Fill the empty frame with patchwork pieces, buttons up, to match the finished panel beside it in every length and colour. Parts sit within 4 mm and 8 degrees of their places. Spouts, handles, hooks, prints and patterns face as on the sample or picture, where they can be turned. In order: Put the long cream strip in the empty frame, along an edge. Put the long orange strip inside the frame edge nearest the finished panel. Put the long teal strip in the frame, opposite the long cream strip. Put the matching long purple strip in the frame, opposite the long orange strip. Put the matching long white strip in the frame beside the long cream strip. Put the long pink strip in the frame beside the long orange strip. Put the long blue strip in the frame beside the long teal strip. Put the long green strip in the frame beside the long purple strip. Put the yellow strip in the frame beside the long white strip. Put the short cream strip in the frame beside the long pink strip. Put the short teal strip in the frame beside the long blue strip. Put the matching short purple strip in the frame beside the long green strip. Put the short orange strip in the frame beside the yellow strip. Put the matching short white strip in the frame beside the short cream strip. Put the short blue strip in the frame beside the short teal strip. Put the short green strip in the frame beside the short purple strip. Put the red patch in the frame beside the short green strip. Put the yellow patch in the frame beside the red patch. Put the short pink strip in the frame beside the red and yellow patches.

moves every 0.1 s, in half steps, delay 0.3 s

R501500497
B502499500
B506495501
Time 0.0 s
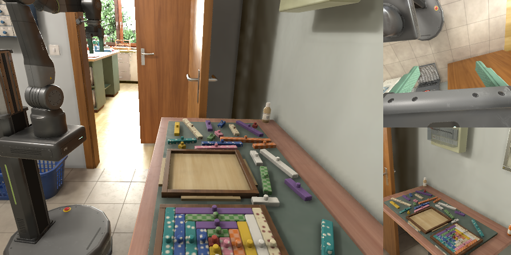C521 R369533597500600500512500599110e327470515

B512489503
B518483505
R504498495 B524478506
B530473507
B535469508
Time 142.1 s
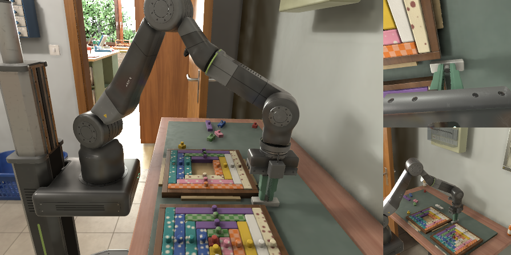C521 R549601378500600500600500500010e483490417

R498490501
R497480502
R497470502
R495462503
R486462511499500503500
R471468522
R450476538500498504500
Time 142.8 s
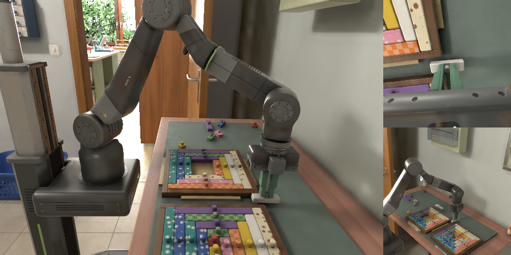C521 R549597378500600500600500500010e481489418

R433482551500498507500
R423488559500498507500
R419492559500498507500
R417498560500498507500
R419502559500498507500
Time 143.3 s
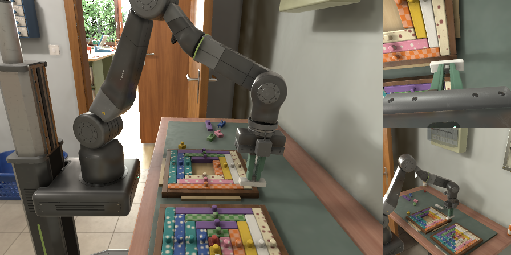C521 R539590385496600500600504500010e471482423

R426504555500496507500
R437508546501496506500
R454510533501498506500
R472510519500500504500
R487506510
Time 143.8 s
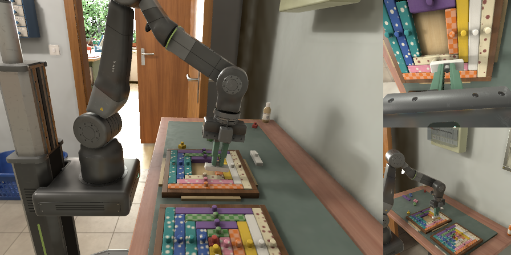C521 R517590401490600499599510503010e456475431

hold
hold
hold
hold
hold
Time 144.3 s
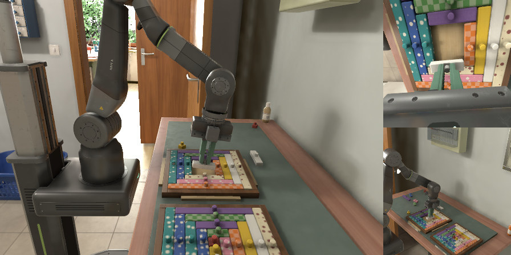C521 R510592406487599499599513504010e452474433

R500500500
hold
R500500500
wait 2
R498508501
R498516501
R498518501
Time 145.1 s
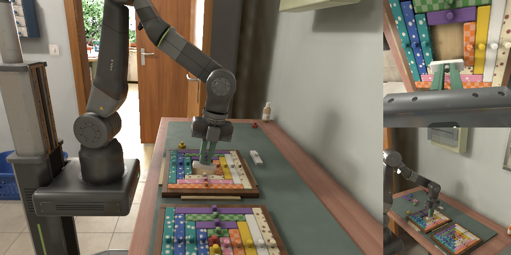C521 R511592406487599499599513504010e452474433

R498514501
R502510499
R504506500
R503504501500500493500
R498506501501500483500
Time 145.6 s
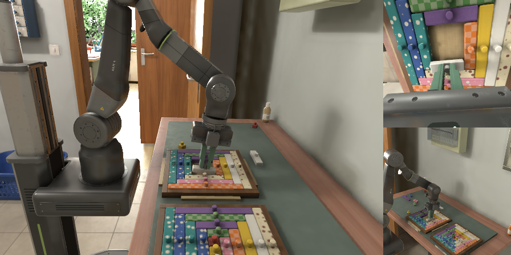C521 R511596406487599499599513504010e455475432

R494510499500500481500
R495512496501500486500
R498510497500500493500
R498506497501500497515
R497504499
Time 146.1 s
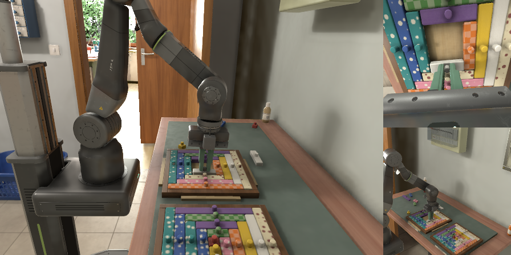C521 R510598406498600500600502504010e453474432

hold
hold
hold
hold
hold
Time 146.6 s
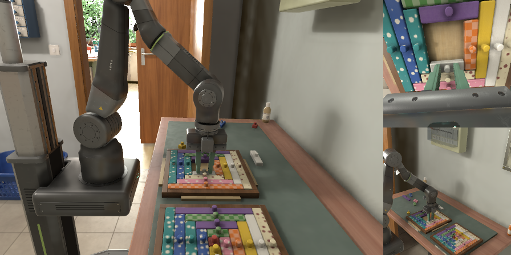C521 R510600405500600500600500504025e452474432

hold
R500484500
R499468503
R502458518500494500500
R508456535500486500500
R513464560500480500500
R517474581500476500500
R521484595500474500500
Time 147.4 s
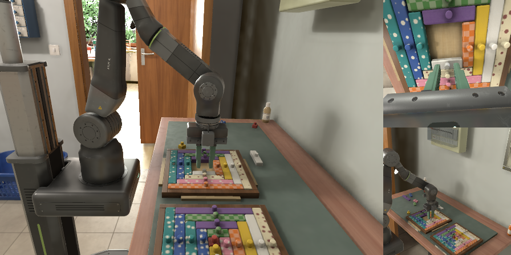C521 R511594407500600500600500506025e448473433

R522492601500472500500
R523496603500472500500
R523498603502474499500
R522500601502474499500
R522500601502474499500
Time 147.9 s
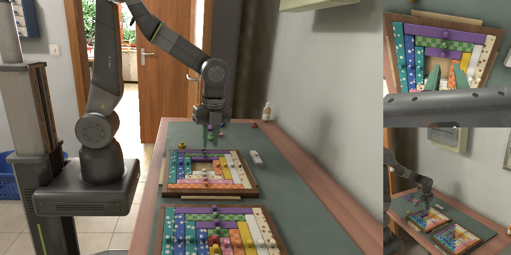C521 R516588429500600499596500528025e444472439

R523502603503474501500
R525500602503474501500
R524500600500472500500
R522500601500472500500
R522500601502474499500
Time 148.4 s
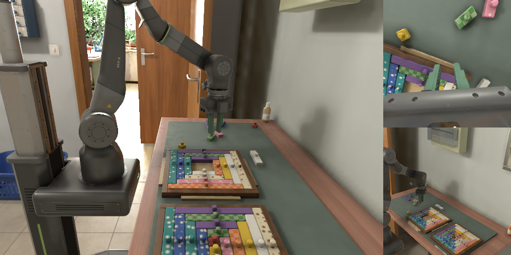C521 R522587457500600500586500551025e449473447

R522500601502474499500
R522500601502474499500
R522500601502474499500
R521500600501474502500
R522502597501474502500
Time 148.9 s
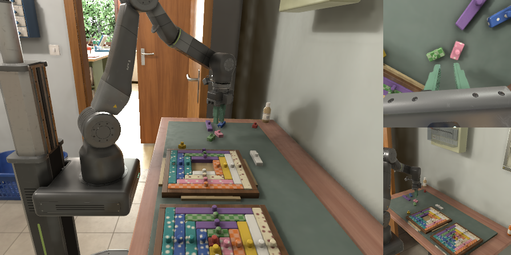C521 R529587486500600499570501572025e457477459

R519508589502474499500
R515510575502474499500
R510512550502478499500
R506512529502486499500
R503506512502494499500
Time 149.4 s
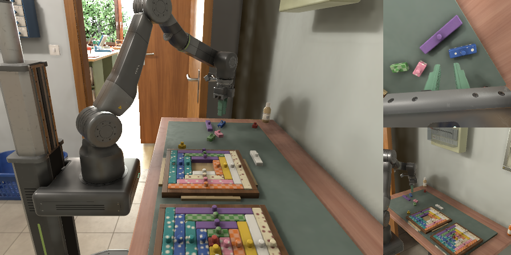C521 R535589513500600499549501587025e465485473

hold
hold
R498498497500500500500
R498502497
R498514497
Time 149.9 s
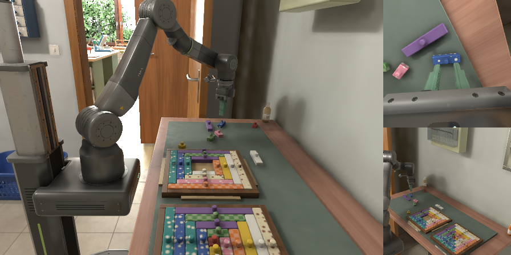C521 R537591522500600500539500592025e467488479

R497526495
R498534497
R498534497
R498526497
R498516497
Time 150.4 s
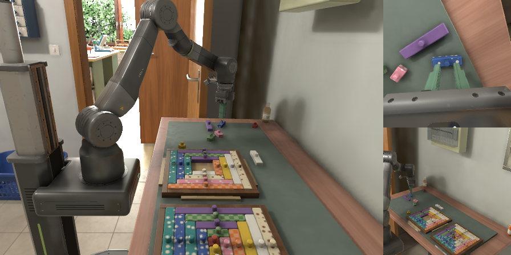C521 R537596521500600500539500592025e468489480

hold
R499500498
R499498498500500500484
hold
hold
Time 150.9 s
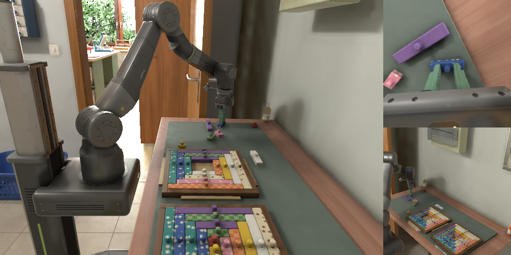C521 R537601521500600500539500592025e470491481

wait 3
R497498499502500499497
hold
R499498498500500500500
R499500498
hold
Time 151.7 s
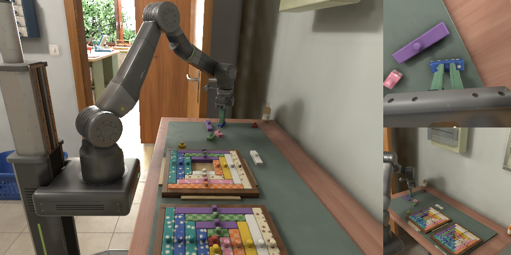C521 R537601521500600500539500592010e470491481

R496498498
R496490498
R498480497
R499468498
R497462495
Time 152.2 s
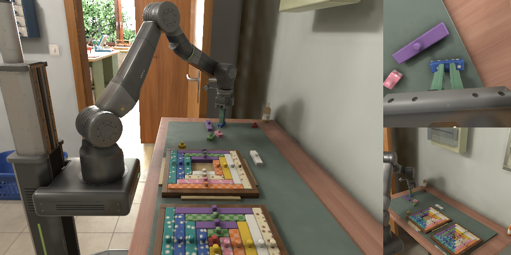C521 R537601521500600500539500592010e470491481

R493464481502496499500
R489468462502494499500
R481474439503492501500
R473482418503490501500
R469488404502488499500
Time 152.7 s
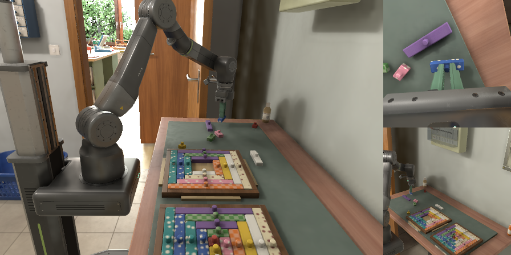C521 R536593519501600501537499593010e467488478

R468492398503488498500
R468496398504490500500
R468498398503490501500
R466498399502488499500
R465498397502488499500
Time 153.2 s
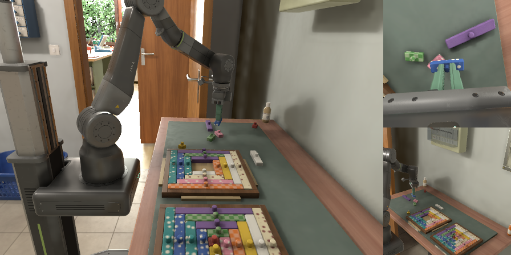C521 R529589495501600504528496596010e459479464

R467500396503490501500
R468500398503490501500
R469500399502488499500
R468498398502488499500
R468498398503490501500
